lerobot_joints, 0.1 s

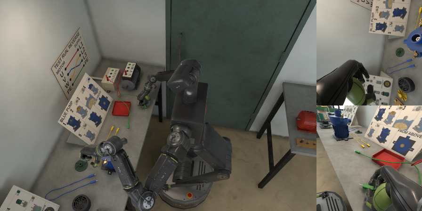R joints -4 53 -10 113 84 -59 -7, 351 -216 809, -27 41 -87, 84 54 0, 2, tips 17 35 106, 18 58 107, 7 45 63, -10 43 55, -22 42 51. L joints 61 69 -14 117 65 -101 -14, 442 417 1171, 28 50 -82, -87 49 0, 8, tips 17 -30 106, 18 -64 108, 6 -43 75, -10 -40 66, -21 -39 60. Torso joints 406. Base. Camera -5 792 2220, 15 -59 -80, -98 -21 -3
{"right_j1.pos": -3.5, "right_j2.pos": 53.4, "right_j3.pos": -10.4, "right_j4.pos": 113.1, "right_j5.pos": 84.4, "right_j6.pos": -59.5, "right_j7.pos": -6.6, "right_grip.pos": 2, "right_thumb_x.pos": 17.1, "right_thumb_y.pos": 35.1, "right_thumb_z.pos": 106.0, "right_index_x.pos": 18.4, "right_index_y.pos": 58.3, "right_index_z.pos": 106.8, "right_middle_x.pos": 6.5, "right_middle_y.pos": 45.1, "right_middle_z.pos": 63.0, "right_ring_x.pos": -9.9, "right_ring_y.pos": 42.8, "right_ring_z.pos": 55.5, "right_little_x.pos": -22.3, "right_little_y.pos": 42.3, "right_little_z.pos": 51.1, "left_j1.pos": 60.6, "left_j2.pos": 68.5, "left_j3.pos": -14.4, "left_j4.pos": 117.0, "left_j5.pos": 64.9, "left_j6.pos": -100.7, "left_j7.pos": -14.4, "left_grip.pos": 8, "left_thumb_x.pos": 17.1, "left_thumb_y.pos": -30.4, "left_thumb_z.pos": 106.2, "left_index_x.pos": 17.6, "left_index_y.pos": -63.8, "left_index_z.pos": 108.1, "left_middle_x.pos": 6.1, "left_middle_y.pos": -43.3, "left_middle_z.pos": 74.6, "left_ring_x.pos": -9.9, "left_ring_y.pos": -40.1, "left_ring_z.pos": 66.1, "left_little_x.pos": -21.1, "left_little_y.pos": -38.8, "left_little_z.pos": 59.8, "t1.pos": 406.2, "forward.pos": 0.0, "left.pos": 0.0, "turn_left.pos": 0.0}

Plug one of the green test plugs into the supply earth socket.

{"right_j1.pos": -3.6, "right_j2.pos": 52.9, "right_j3.pos": -10.9, "right_j4.pos": 112.4, "right_j5.pos": 84.1, "right_j6.pos": -59.1, "right_j7.pos": -7.3, "right_grip.pos": 0, "right_thumb_x.pos": 17.8, "right_thumb_y.pos": 42.6, "right_thumb_z.pos": 102.6, "right_index_x.pos": 19.9, "right_index_y.pos": 50.4, "right_index_z.pos": 102.0, "right_middle_x.pos": 6.5, "right_middle_y.pos": 45.6, "right_middle_z.pos": 62.6, "right_ring_x.pos": -10.4, "right_ring_y.pos": 42.8, "right_ring_z.pos": 55.9, "right_little_x.pos": -22.0, "right_little_y.pos": 42.2, "right_little_z.pos": 51.2, "left_j1.pos": 60.6, "left_j2.pos": 68.5, "left_j3.pos": -14.4, "left_j4.pos": 117.0, "left_j5.pos": 64.9, "left_j6.pos": -100.7, "left_j7.pos": -14.4, "left_grip.pos": 8, "left_thumb_x.pos": 17.0, "left_thumb_y.pos": -30.6, "left_thumb_z.pos": 106.2, "left_index_x.pos": 17.5, "left_index_y.pos": -63.6, "left_index_z.pos": 108.0, "left_middle_x.pos": 6.0, "left_middle_y.pos": -43.4, "left_middle_z.pos": 74.6, "left_ring_x.pos": -9.9, "left_ring_y.pos": -40.6, "left_ring_z.pos": 65.9, "left_little_x.pos": -21.7, "left_little_y.pos": -39.0, "left_little_z.pos": 59.3, "t1.pos": 406.2, "forward.pos": 0.0, "left.pos": 0.0, "turn_left.pos": 0.0}
